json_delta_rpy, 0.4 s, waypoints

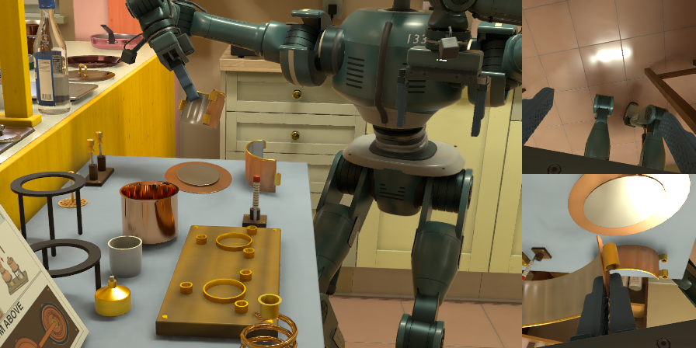R 414 -308 167, 5 55 -83, -87 -39 -30, 4. L 450 182 178, 0 0 -100, 0 -100 0, 110. Base. Camera 1533 378 427, -86 -41 -31, -44 90 2

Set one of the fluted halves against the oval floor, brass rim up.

{"right": {"position": {"x": -41.8, "y": -2.2, "z": -19.0}, "rotation": {"roll": 6.4, "pitch": 14.1, "yaw": -6.6}, "grip": 0.00}, "left": {"position": {"x": -0.1, "y": 0.0, "z": 0.0}}, "base": {"forward": -0.1, "left": 0.0, "turn_left": 0.0}}
